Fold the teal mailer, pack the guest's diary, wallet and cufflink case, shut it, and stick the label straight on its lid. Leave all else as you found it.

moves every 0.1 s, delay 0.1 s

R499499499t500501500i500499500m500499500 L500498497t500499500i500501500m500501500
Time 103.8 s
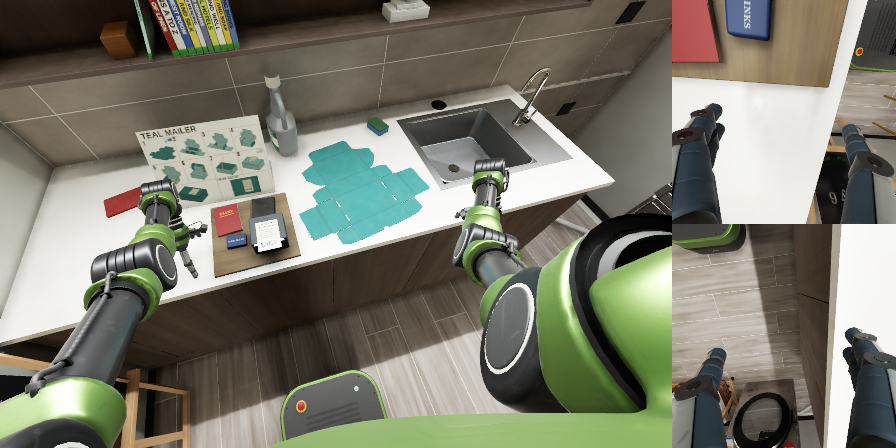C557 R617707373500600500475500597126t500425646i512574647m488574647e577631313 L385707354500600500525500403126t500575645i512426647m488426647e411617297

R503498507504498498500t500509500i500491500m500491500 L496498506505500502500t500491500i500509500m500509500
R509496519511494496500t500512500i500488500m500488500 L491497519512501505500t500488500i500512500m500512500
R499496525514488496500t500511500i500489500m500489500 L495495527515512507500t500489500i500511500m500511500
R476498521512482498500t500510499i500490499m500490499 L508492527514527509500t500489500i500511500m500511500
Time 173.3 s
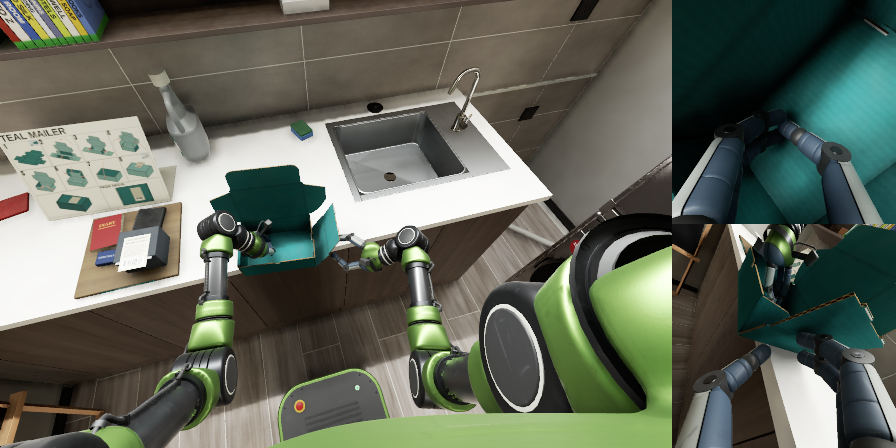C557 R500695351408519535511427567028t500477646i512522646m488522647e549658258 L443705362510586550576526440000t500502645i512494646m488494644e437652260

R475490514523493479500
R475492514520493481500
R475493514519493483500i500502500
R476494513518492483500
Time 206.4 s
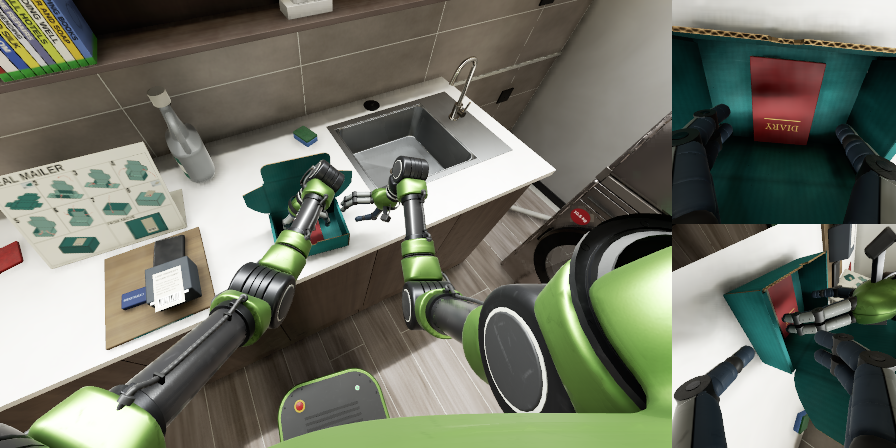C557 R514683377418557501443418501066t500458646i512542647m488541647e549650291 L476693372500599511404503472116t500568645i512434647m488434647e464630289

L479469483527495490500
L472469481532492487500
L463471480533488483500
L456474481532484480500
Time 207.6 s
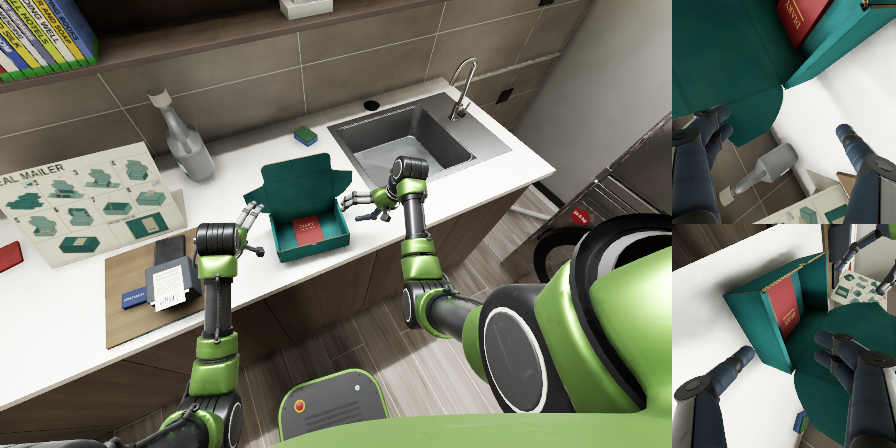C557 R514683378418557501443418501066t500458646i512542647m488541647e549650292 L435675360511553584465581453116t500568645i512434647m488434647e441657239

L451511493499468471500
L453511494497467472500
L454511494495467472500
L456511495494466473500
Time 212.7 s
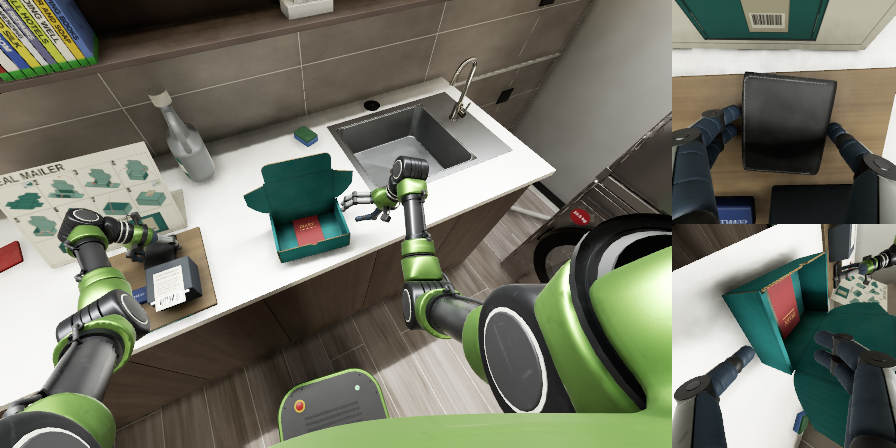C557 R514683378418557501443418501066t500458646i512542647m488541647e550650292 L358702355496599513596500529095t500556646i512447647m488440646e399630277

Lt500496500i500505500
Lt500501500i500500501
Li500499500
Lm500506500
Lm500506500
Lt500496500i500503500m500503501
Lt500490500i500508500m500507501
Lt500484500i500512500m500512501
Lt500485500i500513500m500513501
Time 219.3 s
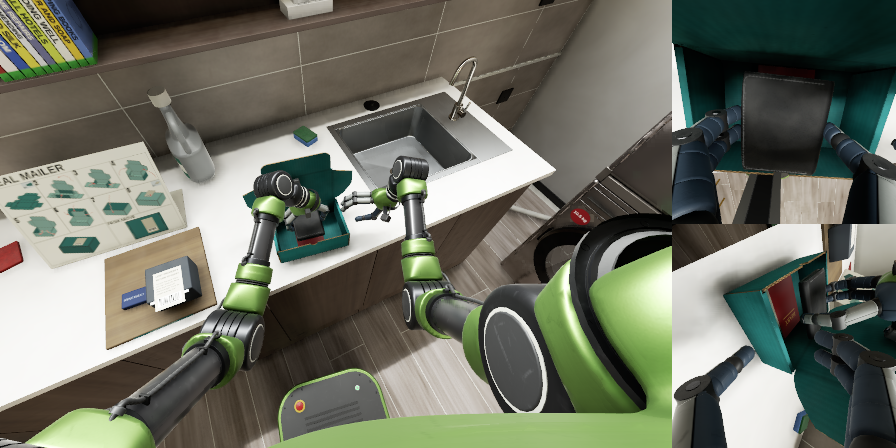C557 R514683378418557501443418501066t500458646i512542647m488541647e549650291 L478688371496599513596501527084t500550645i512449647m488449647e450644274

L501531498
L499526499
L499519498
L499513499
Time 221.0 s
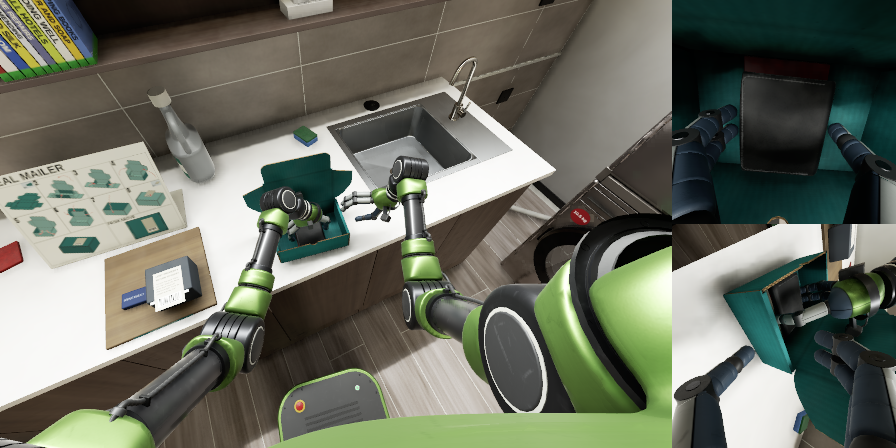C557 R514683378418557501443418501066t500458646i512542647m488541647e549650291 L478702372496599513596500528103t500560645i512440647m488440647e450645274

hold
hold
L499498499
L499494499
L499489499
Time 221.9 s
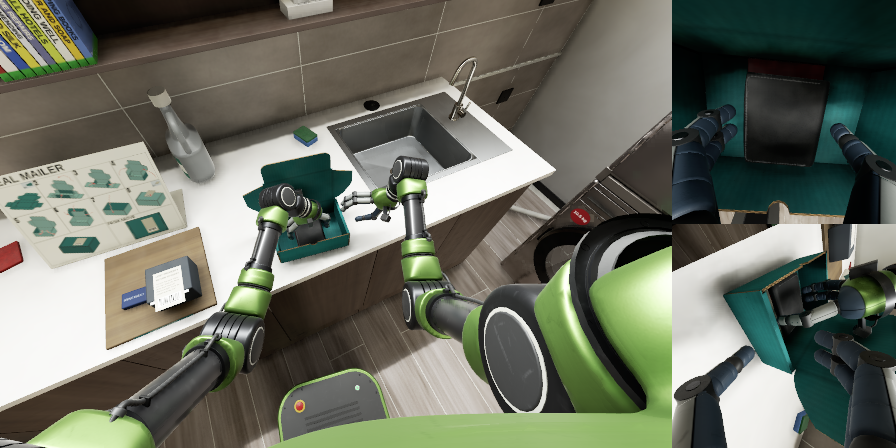C557 R514683378418557501443418501066t500458646i512542647m488541647e549650291 L478698371496599513596500528104t500561645i512440647m488440647e450645273

L486468489500489500500
L472468480500479500500
L458471473500474500500
L449476470500473500500
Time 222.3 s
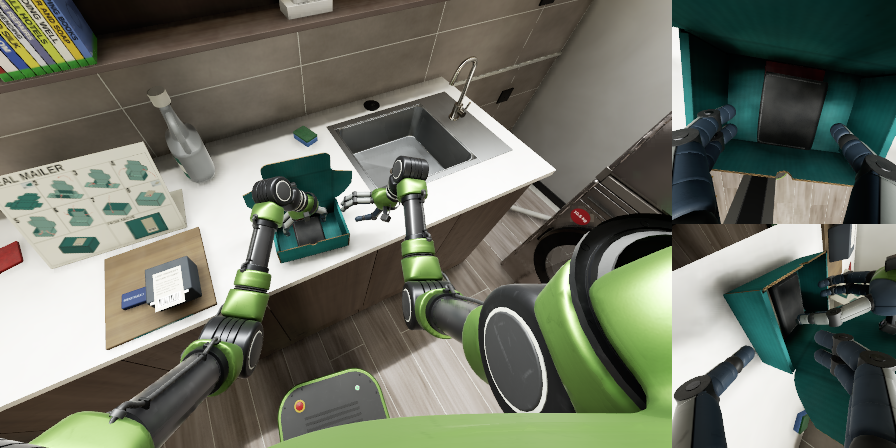C557 R514683377418557501443418501066t500458646i512542647m488541647e549650291 L474687369494599513593500538104t500561645i512440647m488440647e448647270

L443483471500476500500
L440488472500479500500
L439492474500481500500
L438494474500483500500
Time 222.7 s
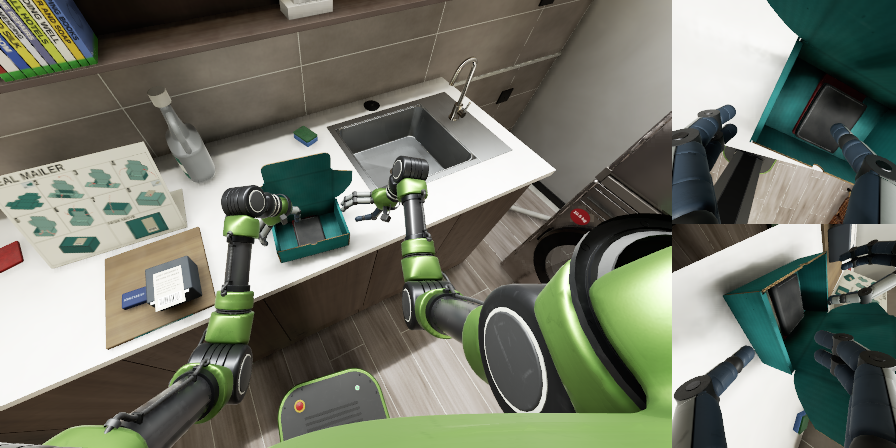C557 R514683378418557501443418501066t500458646i512542647m488541647e549650292 L458681361492599511579500561104t500561645i512440647m488440647e443652260

L438496474500483501500
L438498474500484501500
L438498475500484501500
L438498475499484500500
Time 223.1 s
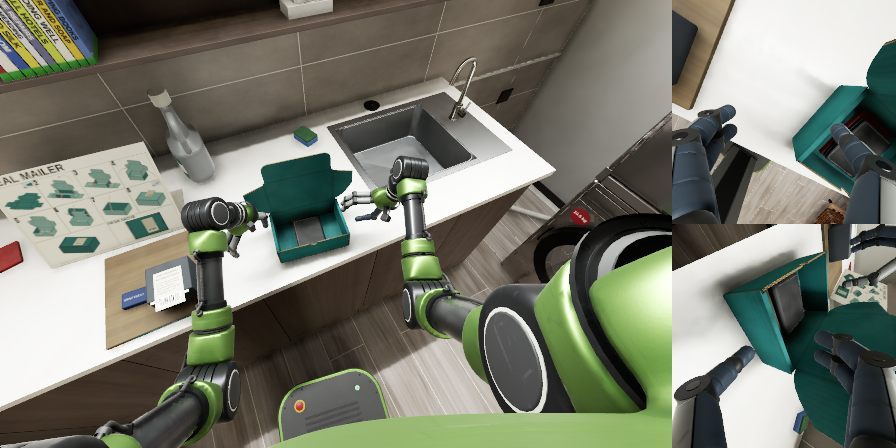C557 R514683378418557501443418501066t500458646i512542647m488541647e549650292 L434679351490599509563499578104t500561645i512440647m488440647e439654252

L438498475499484500500
L438499474499484501500
L438498474500483501500
L439498473500482501500
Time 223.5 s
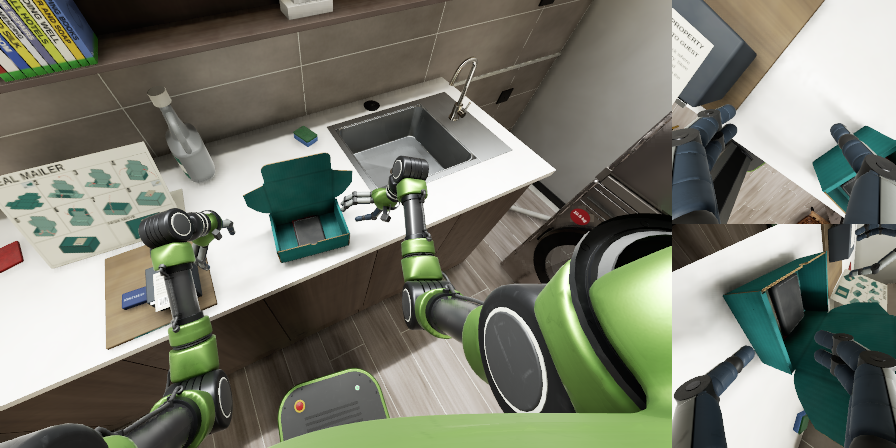C557 R514683378418557501443418501066t500458646i512542647m488541647e549650292 L413679343488599506547500588104t500561645i512440647m488440647e436655247

L439498473500480501500
L439498473500479501500
L439499472500478501500
L440500472500476500500
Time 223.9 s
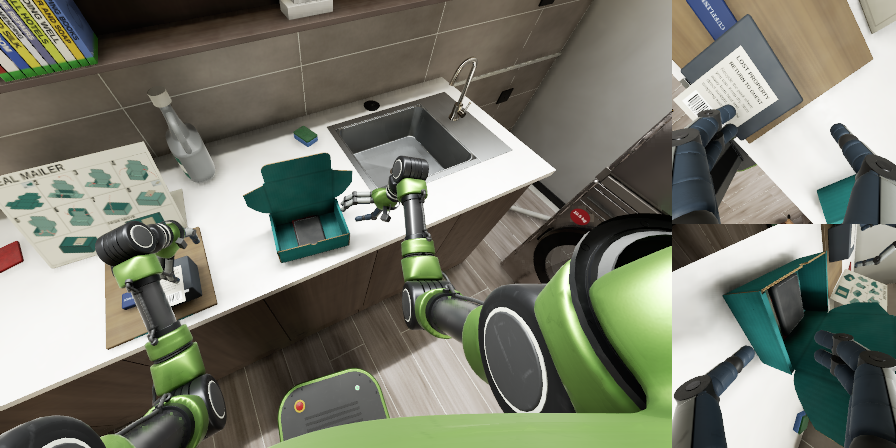C557 R514683378418557501443418501066t500458646i512542647m488541647e549650292 L394678336487599504529500596104t500561645i512440647m488440647e432655245

L441503471500474500500
L442507471500472500500
L445515472499471501500
L450521475499472501500
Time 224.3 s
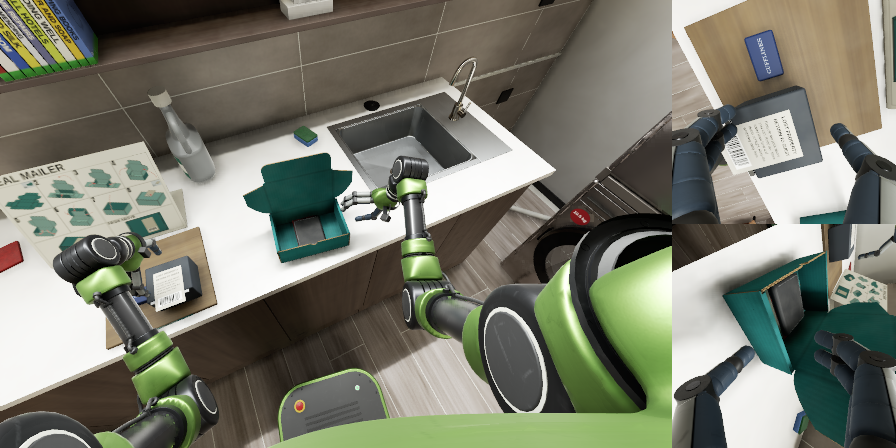C557 R514683378418557501443418501066t500458646i512542647m488541647e549650292 L371679325487599500496500600104t500561645i512440647m488440647e428655244

L459526480500476501500
L469527485500481501500
L482520490500489501500
hold
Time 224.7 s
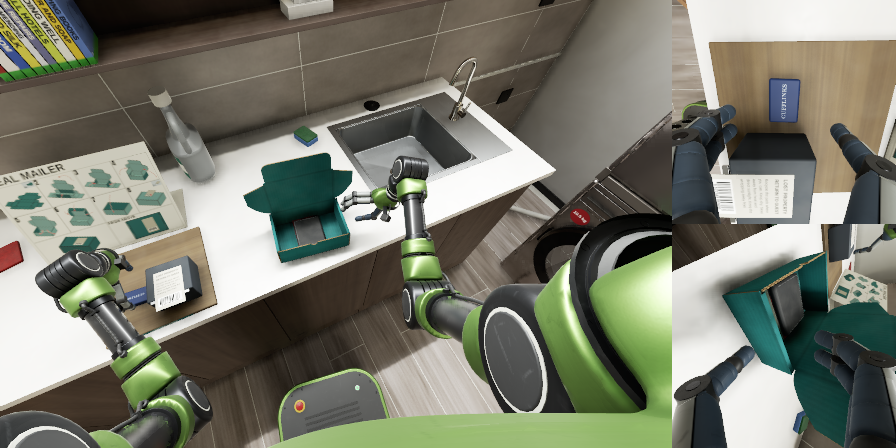C557 R514683378418557501443418501066t500458646i512542647m488541647e550650292 L355687318488599495466500594104t500561645i512440647m488440647e426655244

hold
hold
hold
hold
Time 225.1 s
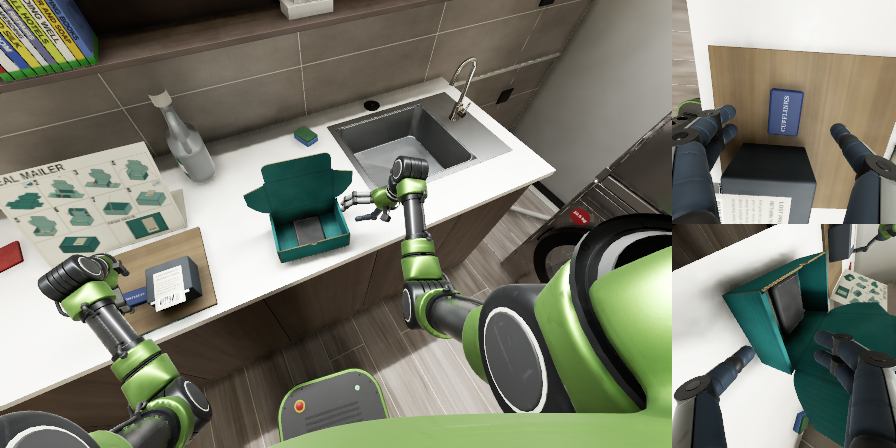C557 R514683378418557501443418501066t500458646i512542647m488541647e550650292 L353690317487599495462500593104t500561645i512440647m488440647e426655243

hold
hold
L501499500
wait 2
L501499499
hold
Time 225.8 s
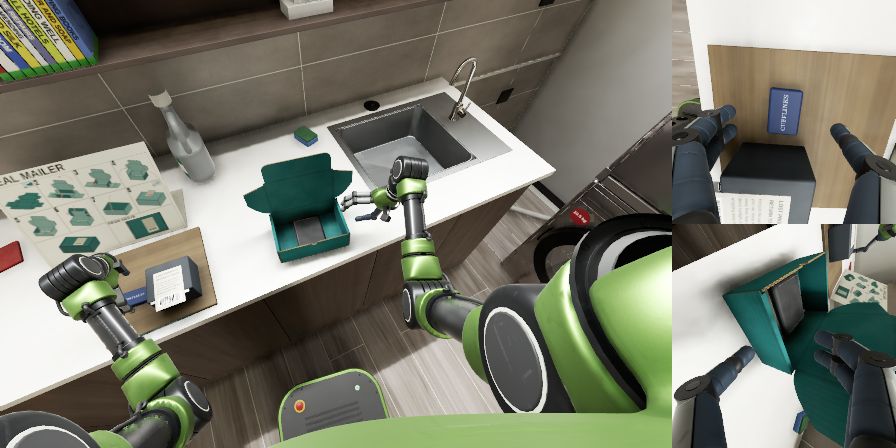C557 R514683378418557501443418501066t500458646i512542647m488541647e550650292 L353690317487599495462500593104t500561645i512440647m488440647e426655244

hold
L499504499t500491500i500508500m500508500
L498509498t500487500i500512500m500512500
L497513498t500487500i500512500m500512500
L498514498t500499500i500501500m500501500
L499513498t500492500i500506500m500506500
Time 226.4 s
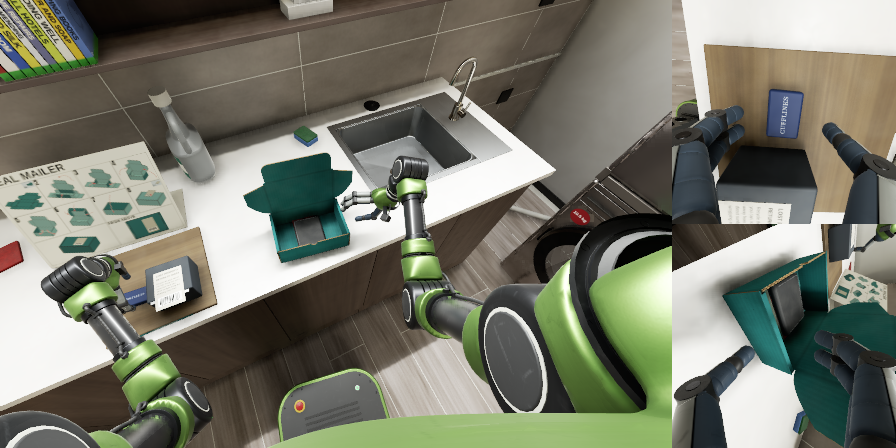C557 R514683378418557501443418501066t500458646i512542647m488541647e549650292 L353692317487599495462500593087t500552645i512448647m488448647e426655243

L499510499t500496500i500504500m500503500
L500508499m500504500
L500506499t500495500i500504500m500504500
L501506499t500487499i500509500m500510500
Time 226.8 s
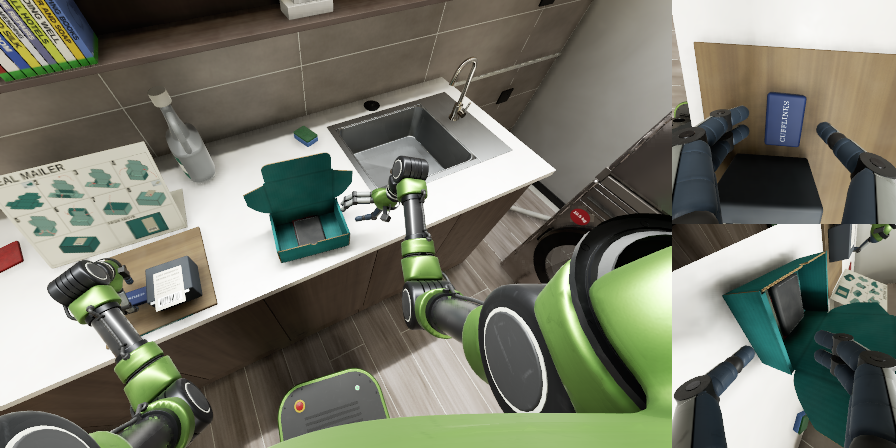C557 R514683378418557501443418501066t500458646i512542647m488541647e550650292 L352697317487599495462500593074t500545645i512454647m488454647e426655243

L501506499t500501500i500501500m500502500
L500506499m500499500
L500506499
L500506499t500503500
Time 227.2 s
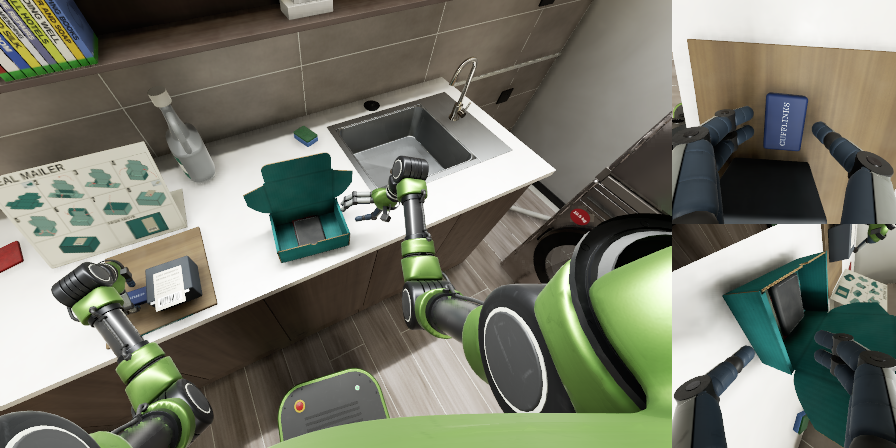C557 R514683378418557501443418501066t500458646i512542647m488541647e550650292 L352699317487599495462500593064t500540645i512459647m488459647e426655243

L501506499
L501506499
L501506499
hold
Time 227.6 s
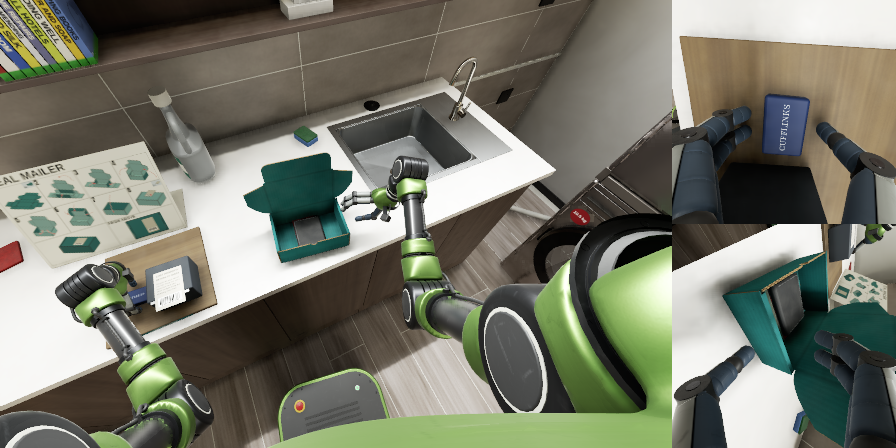C557 R514683378418557501443418501066t500458646i512542647m488541647e550650292 L352701317487599495462500593072t500545645i512456647m488456647e427655242

hold
hold
Lt500495500i500505500m500505500
hold
Lt500495500i500505500
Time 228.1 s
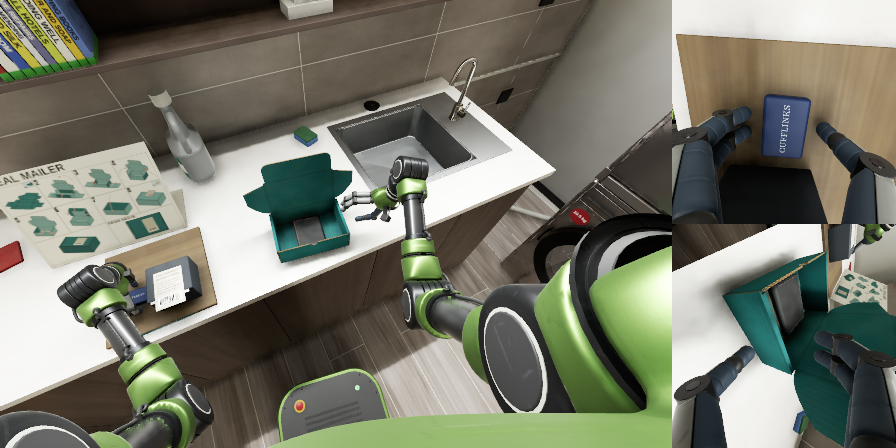C557 R514683378418557501443418501066t500458646i512542647m488541647e549650292 L352702317487599494463500593072t500545645i512456647m488456647e426655243

Lt500495500i500505500m500505500
Lt500495500i500505500m500505500
Lt500495500i500505500m500501500
Lt500495500i500505500
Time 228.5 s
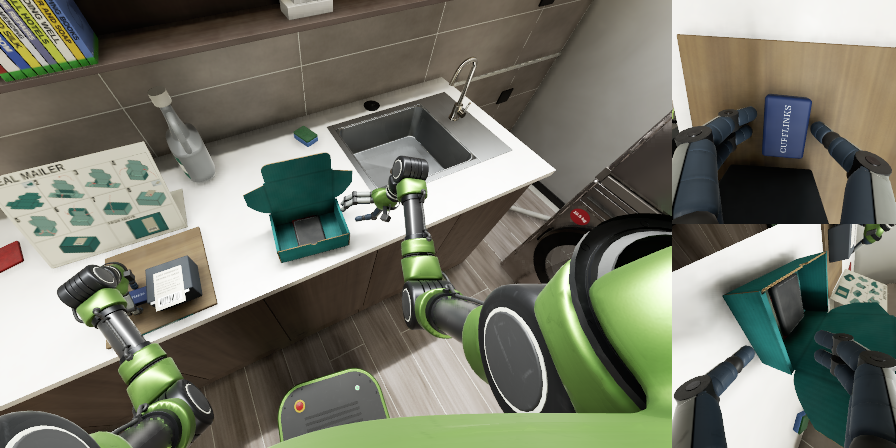C557 R514683378418557501443418501066t500458646i512542647m488541647e549650292 L352702317487599494463501593061t500538645i512463647m488457646e426655243

Lt500495500i500505500
Lt500495500i500505500m500501500
Lt500495500i500505500m500501500
Lt500498500i500501500
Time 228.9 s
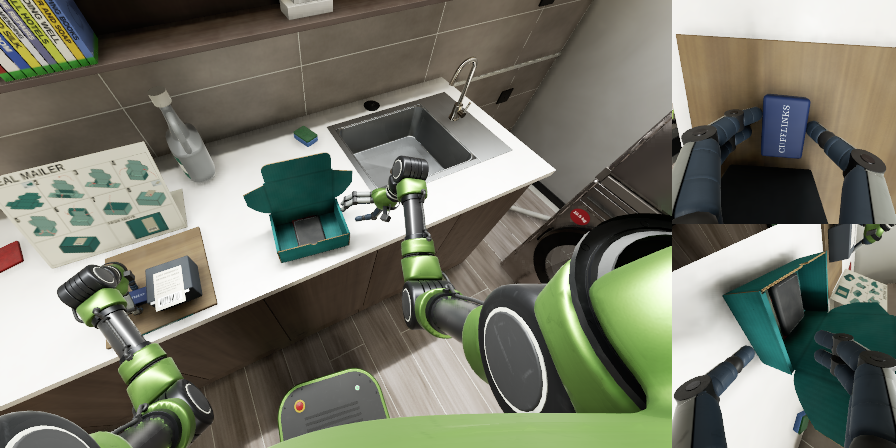C557 R514683378418557501443418501066t500458646i512542647m488541647e549650292 L352702317487599494463501593054t500533645i512468647m488457646e426655243

Lt500495499i500504499m500505500
Lt500490498i500509498m500510500
Lt500486496i500512497m500513499
Li500513497
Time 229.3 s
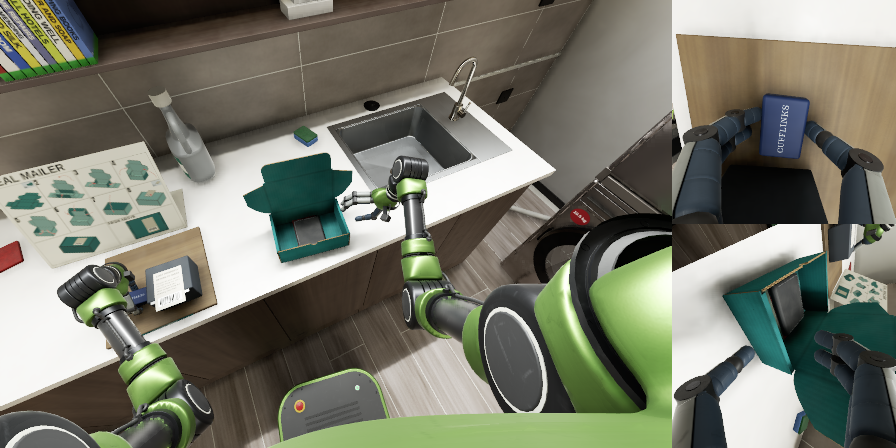C557 R514683378418557501443418501066t500458646i512542647m488541647e549650292 L352702317487599494463501593050t500530645i512469647m488457646e427655243

Lt500487496i500517496m500510499
Lt500487497i500519496m500504500
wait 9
L500499499
L500496500
L500492500
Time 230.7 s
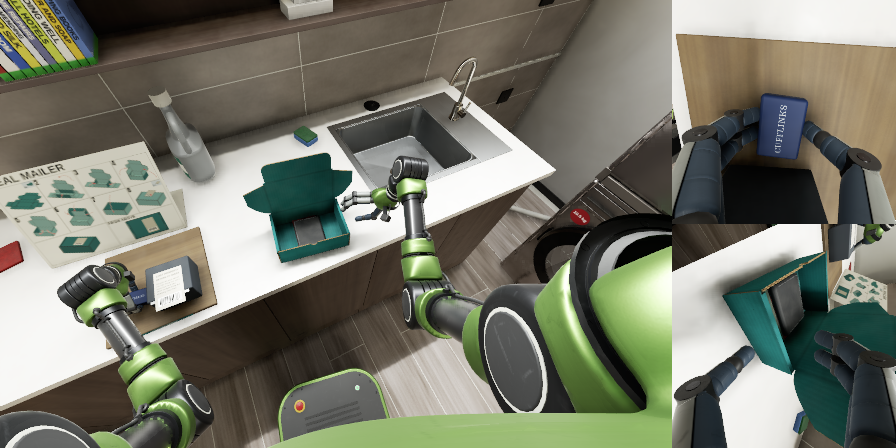C557 R514683378418557501443418501066t500458646i512542647m488541647e549650292 L352702317487599494463500593043t500527645i512468647m488466646e427655242

L500487499
L500482499
L501478499
L503469499500504500500
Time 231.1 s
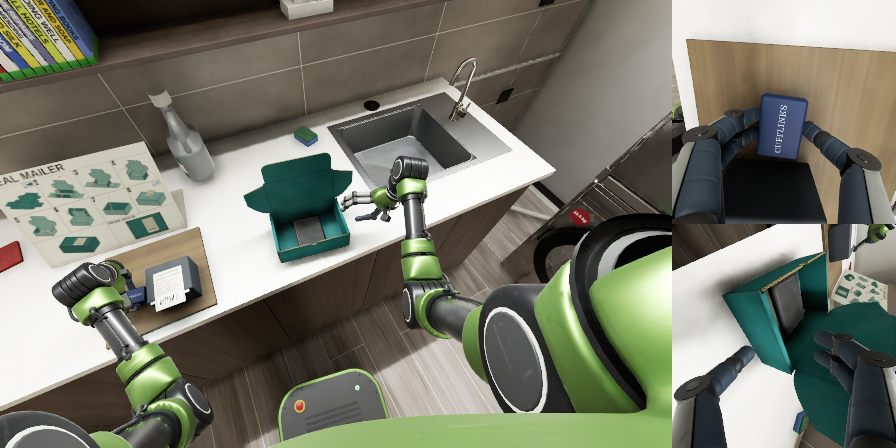C557 R514683378418557501443418501066t500458646i512542647m488541647e550650292 L352699317487599495463500593043t500527645i512468647m488466646e427655242

L507457498500509500500
L517450502500515500500
L531452509500520500500
L545462518500523500500
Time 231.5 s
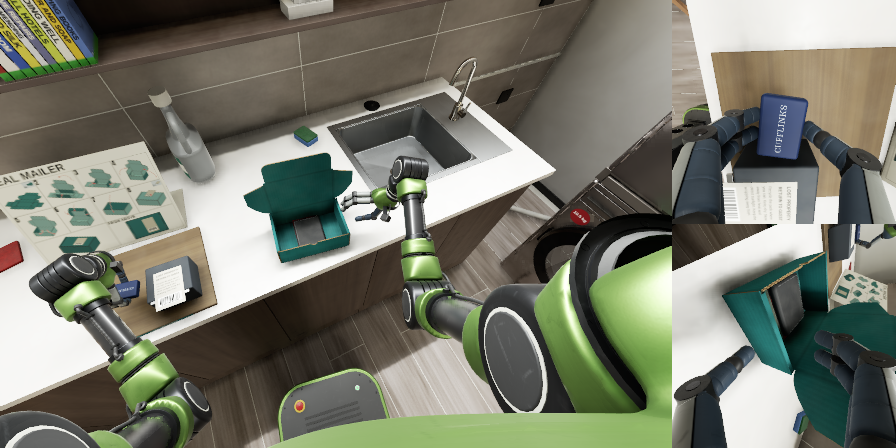C557 R514683378418557501443418501066t500458646i512542647m488541647e550650292 L355684317486599496473500596043t500527645i512468647m488466646e426655243

L554474525500523500500
L559485529500522500500
L561493530500521499500
L562498529500520499500
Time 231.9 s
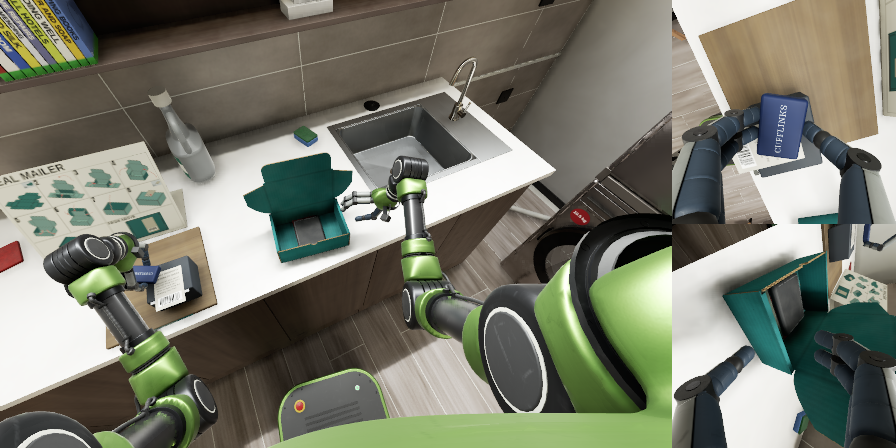C557 R514683378418557501443418501066t500458646i512542647m488541647e549650292 L371676325485599500497500600043t500527645i512468647m488466646e428655245

L562500528500520499500
L563502527500521499500
L563503527500521499500
L563504526500522499500
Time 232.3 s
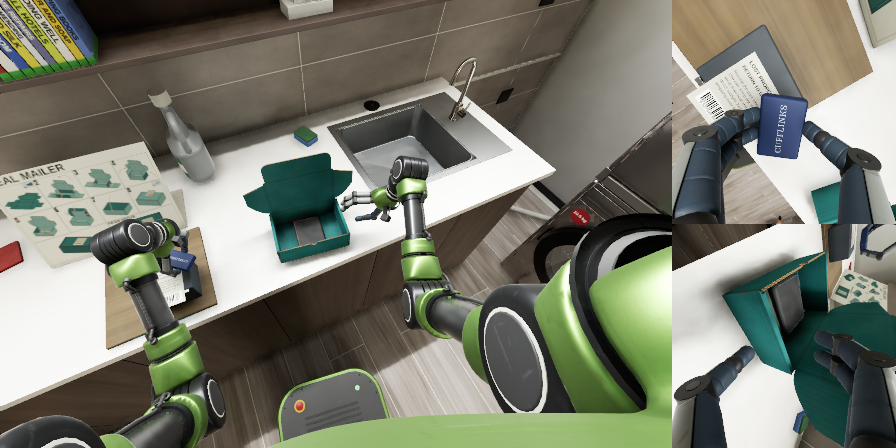C557 R514683378418557501443418501066t500458646i512542647m488541647e549650292 L392675335486599503521500598043t500527645i512468647m488466646e433655245

L563503525501522500500
L563503524501523500500
L564503523501522499500
L564503523500523499500
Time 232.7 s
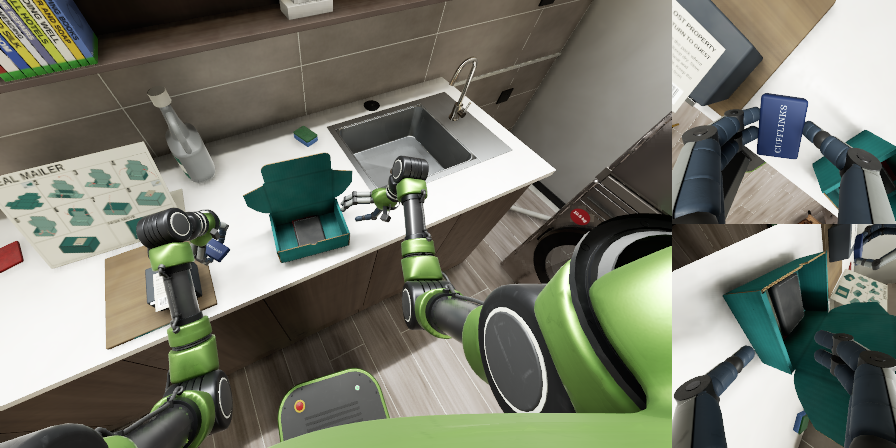C557 R514683378418557501443418501066t500458646i512542647m488541647e549650292 L417677344487599507549501587043t500527645i512468647m488466646e436655248

L564502523500524499500
L564502523500525499500
L564502523500524499500
L563503524500524499500i500520495
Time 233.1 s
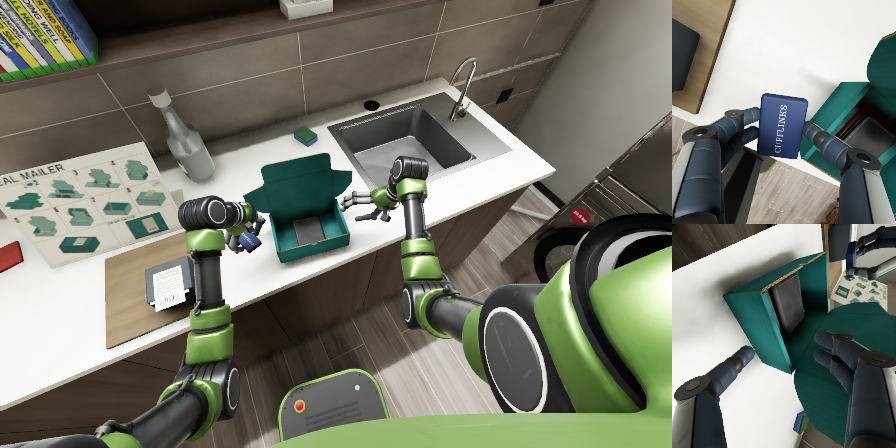C557 R514683378418557501443418501066t500458646i512542647m488541647e549650292 L439678353490599510572501570043t500527645i512468647m488466646e439654253

L562503525501524499500
L562505526501523499500
L560506528501522500500
L556508529500520500500
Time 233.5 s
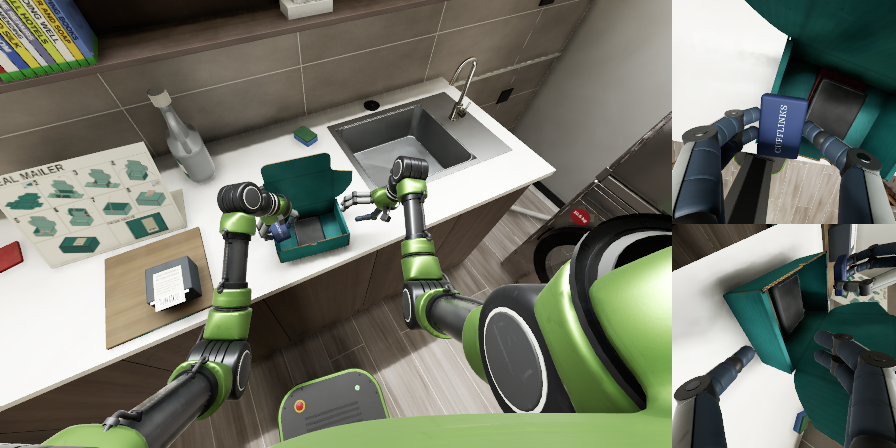C557 R514683378418557501443418501066t500458646i512542647m488541647e549650292 L461680362493599512588500547043t500527645i512468647m488466646e444651262

L550509529500517499500
L537507523500512499500
L521504513
hold
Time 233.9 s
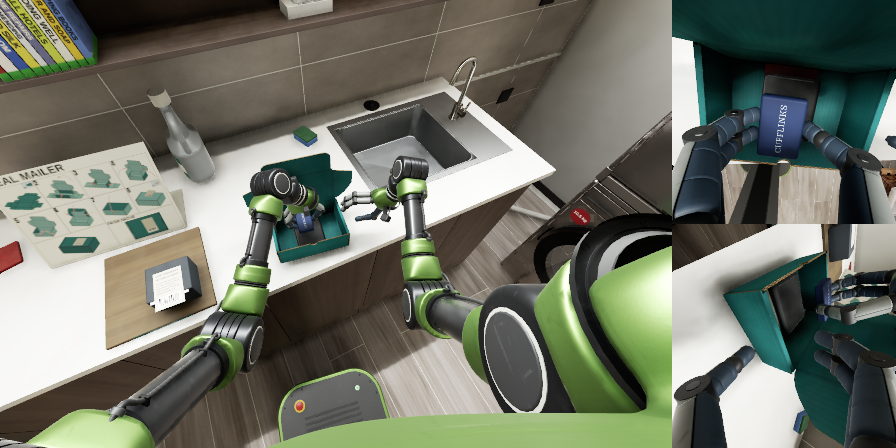C557 R514683377418557501443418501066t500458646i512542647m488541647e549650291 L477683371495599512596501529043t500527645i512468647m488466646e449645273

hold
hold
hold
hold
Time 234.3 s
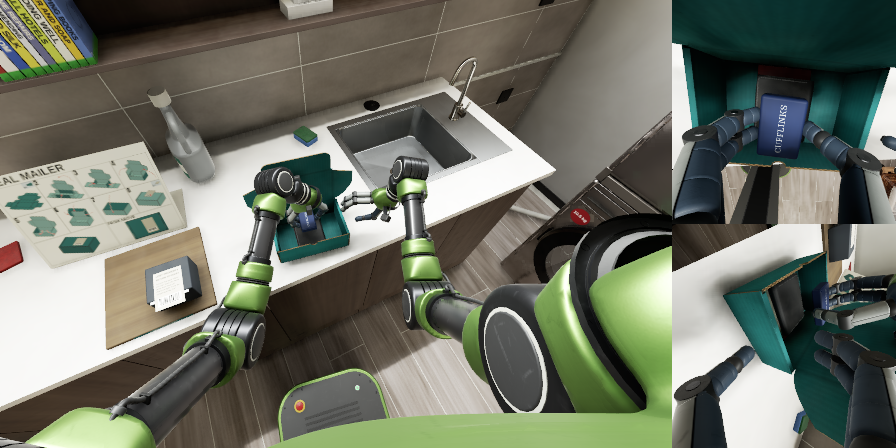C557 R514683378418557501443418501066t500458646i512542647m488541647e549650291 L478683372496599513596500529043t500527645i512468647m488466646e450644275

hold
L498499498
L498499498
hold
hold
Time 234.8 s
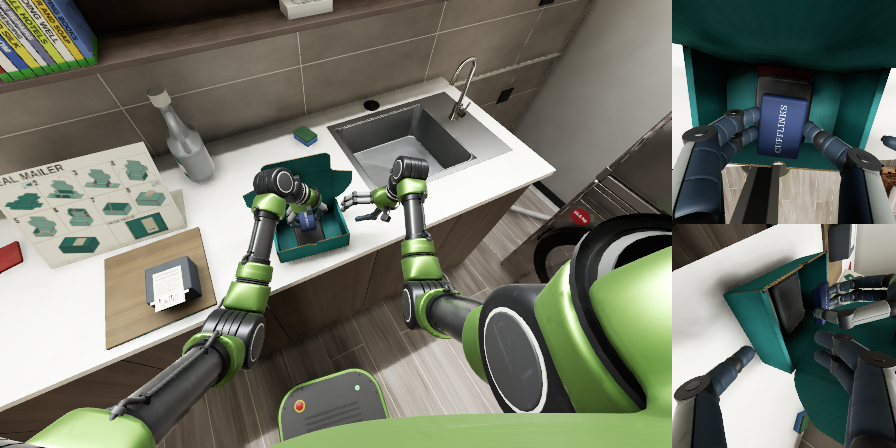C557 R514683378418557501443418501066t500458646i512542647m488541647e549650291 L478683371496599513596500529043t500527645i512468647m488466646e450644275

hold
L499512499
L499525499500501500500
L499533499
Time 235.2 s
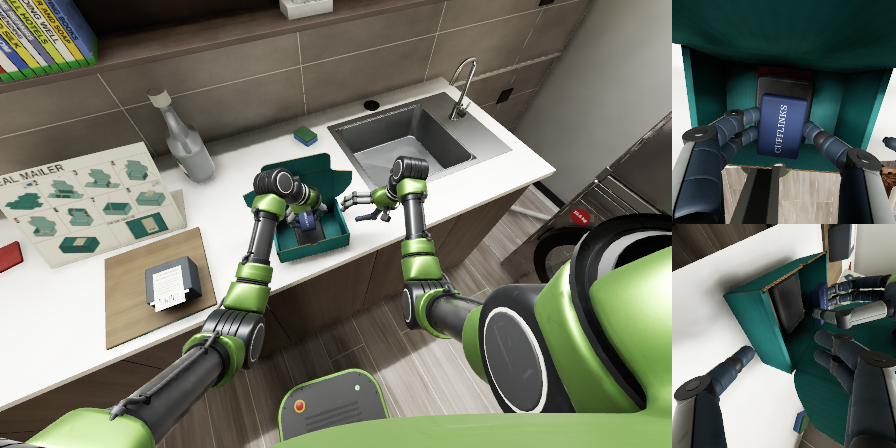C557 R514683378418557501443418501066t500458646i512542647m488541647e549650291 L478685372496599513596500529043t500527645i512468647m488466646e450644275

L499531499
L500523499
L500516498
hold
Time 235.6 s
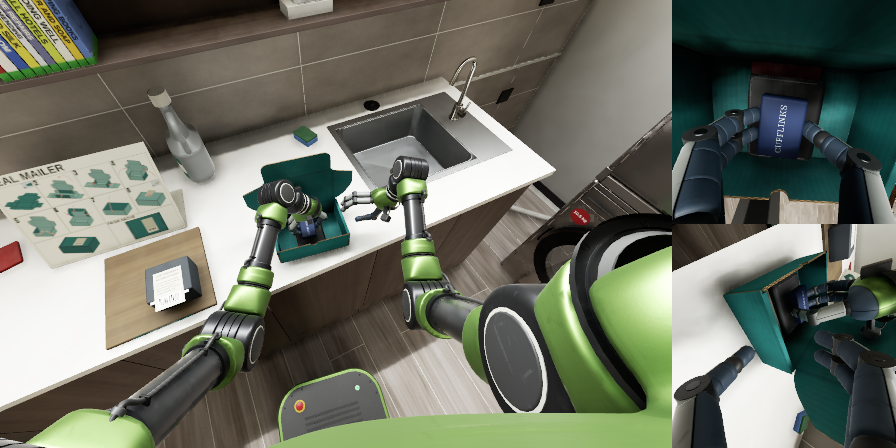C557 R514683378418557501443418501066t500458646i512542647m488541647e549650291 L478695372496599513596500528043t500527645i512468647m488466646e450645274

hold
L499500499
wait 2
Lt500494499i500510498m500502500
Lt500499500i500500501m500500501
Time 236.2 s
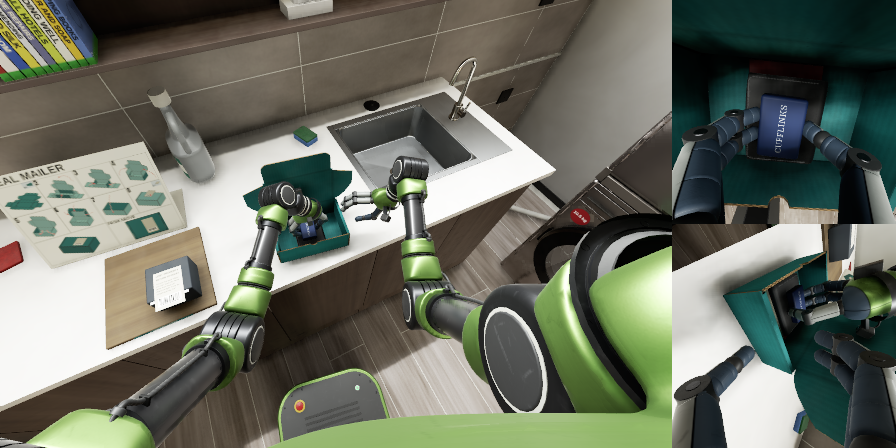C557 R514683378418557501443418501066t500458646i512542647m488541647e549650292 L478697372496599513596500528043t500527645i512468647m488466646e450645274

Lt500501500i500498500m500498500
Lt500502500i500497500m500497500
Lt500503500i500497500m500495500
Lt500509500i500495500m500492501
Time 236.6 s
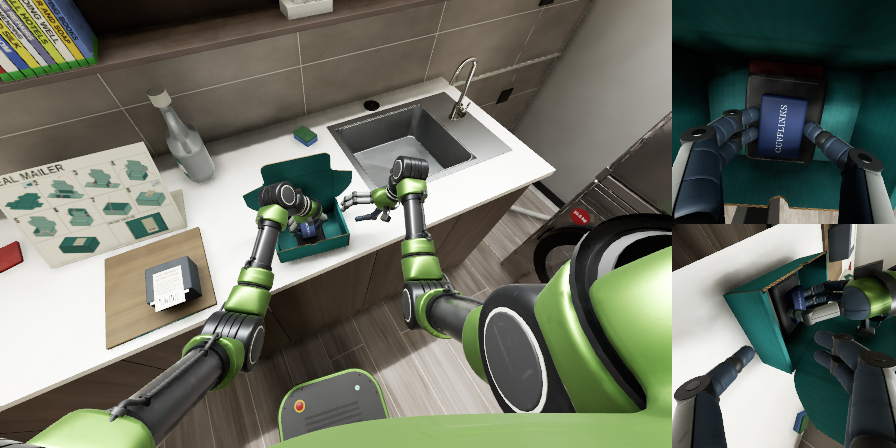C557 R514683378418557501443418501066t500458646i512542647m488541647e549650292 L478697372496599513596501528047t500529645i512466647m488465646e450645274

Lt500509500i500497500m500491501
Lm500491500
Lm500492500
hold
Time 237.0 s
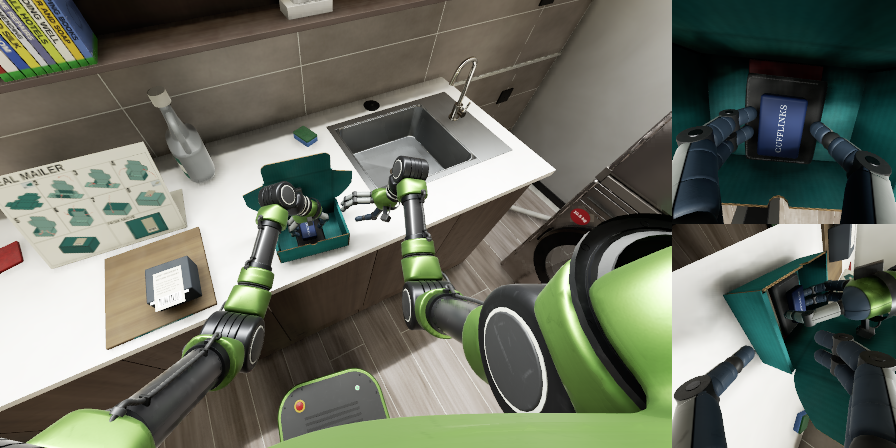C557 R514683378418557501443418501066t500458646i512542647m488541647e549650292 L478697372496599513596501528060t500538645i512462647m488459646e450645274

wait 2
L499497499m500498501
L499493499m500499501
L499487499m500500501
L500483499m500505500
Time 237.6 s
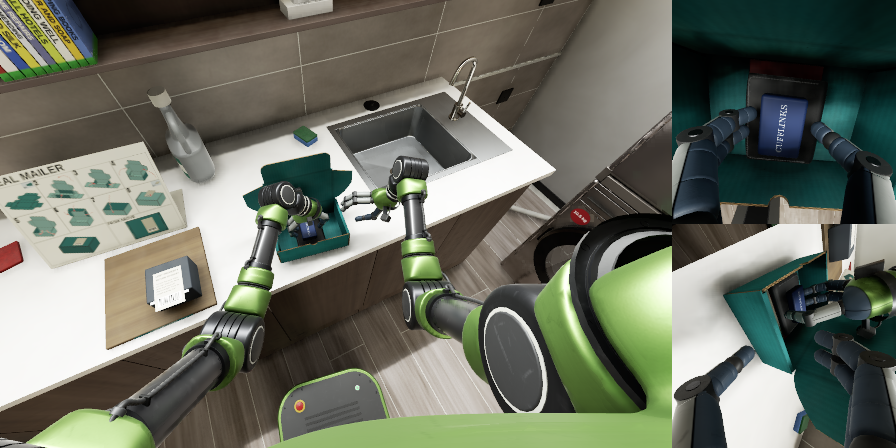C557 R514683378418557501443418501066t500458646i512542647m488541647e549650292 L478696372496599513596501528064t500539645i512462647m488453647e450645274

L500478498m500508499
L500474498
L500475499m500504500
L499484499
